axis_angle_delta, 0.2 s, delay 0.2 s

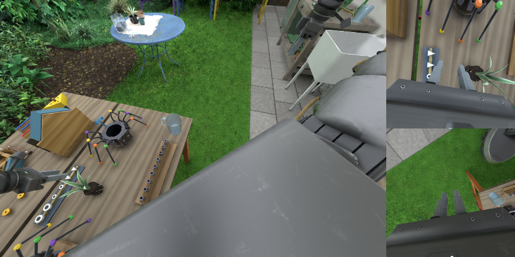R 395 -703 427, 12 7 -99, -54 84 0, 16. L 520 394 141, 22 -36 -91, -78 -63 6, 36. Base. Camera 110 -35 718, 46 -28 -84, -51 -86 0

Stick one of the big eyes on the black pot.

right position: 0.0 0.0 0.0
left position: -4.4 8.7 -3.9; rotation: -0.52 -0.46 -0.72 14.1
base: 0.0 0.0 0.0
